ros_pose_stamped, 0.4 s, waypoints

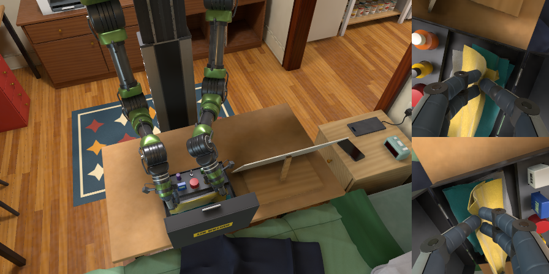R 660 -145 119, 8 17 -98, -98 19 -5, 0, tips 0 -9 147, 12 6 147, -12 5 147. L 661 39 119, 3 16 -99, 98 19 6, 0, tips 0 8 147, 12 -7 148, -12 -6 148. Base. Camera 1240 -145 1198, -62 15 -77, 28 96 -4
right_pose: {position: {x: 0.6604, y: -0.1455, z: 0.1186}, orientation: {x: -0.635, y: 0.766, z: 0.040, w: 0.088}}
right_gripper: {position: 0.0000}
right_thumb: {thumb_x: 0.0000, thumb_y: -0.0085, thumb_z: 0.1469}
right_index: {index_x: 0.0115, index_y: 0.0058, index_z: 0.1474}
right_middle: {middle_x: -0.0115, middle_y: 0.0050, middle_z: 0.1474}
left_pose: {position: {x: 0.6605, y: 0.0389, z: 0.1194}, orientation: {x: -0.633, y: -0.770, z: -0.071, w: 0.040}}
left_gripper: {position: 0.0000}
left_thumb: {thumb_x: 0.0000, thumb_y: 0.0080, thumb_z: 0.1469}
left_index: {index_x: 0.0115, index_y: -0.0070, index_z: 0.1480}
left_middle: {middle_x: -0.0115, middle_y: -0.0060, middle_z: 0.1480}
base: {forward: 0.0000, left: 0.0000, turn_left: 0.000}

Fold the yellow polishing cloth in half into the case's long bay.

right_pose: {position: {x: 0.6629, y: -0.1457, z: 0.1619}, orientation: {x: -0.636, y: 0.764, z: 0.029, w: 0.103}}
right_thumb: {thumb_x: 0.0000, thumb_y: 0.0072, thumb_z: 0.1396}
right_index: {index_x: 0.0115, index_y: -0.0055, index_z: 0.1423}
right_middle: {middle_x: -0.0115, middle_y: -0.0061, middle_z: 0.1421}
left_pose: {position: {x: 0.6628, y: 0.0388, z: 0.1625}, orientation: {x: -0.631, y: -0.770, z: -0.087, w: 0.028}}
left_thumb: {thumb_x: 0.0000, thumb_y: -0.0071, thumb_z: 0.1402}
left_index: {index_x: 0.0115, index_y: 0.0055, index_z: 0.1430}
left_middle: {middle_x: -0.0115, middle_y: 0.0060, middle_z: 0.1426}
base: {forward: -0.0001, left: 0.0002, turn_left: 0.000}
